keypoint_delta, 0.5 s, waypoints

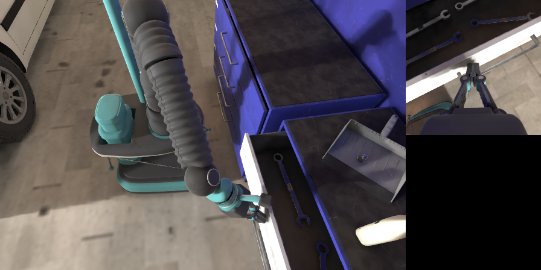R 146 636 145, 66 72 -20, -29 0 -96, 0. Camera 1272, -1 84 55, 100 2 0

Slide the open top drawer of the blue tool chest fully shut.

R582501507504497509506497508
